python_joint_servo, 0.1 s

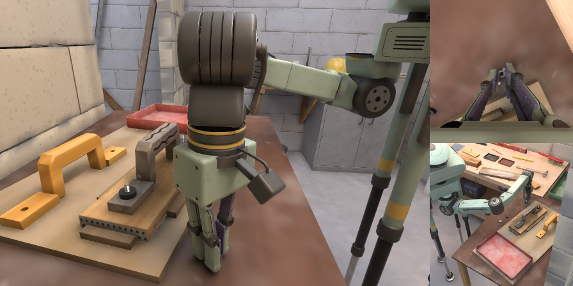R joints -36 102 -86 76 -80 97 -48, 384 578 914, 0 0 -100, 33 95 0, 14. Torso joints 618. Base. Camera 266 811 1169, 42 -82 -38, -88 -47 2
arm.servo_j([-0.629, 1.772, -1.499, 1.321, -1.390, 1.687, -0.841])
arm.gripper.move(0.014)
torso.move(0.618)
base.move(0.000, 0.000, 0.000)

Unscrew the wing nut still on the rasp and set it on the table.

arm.gripper.move(0.030)
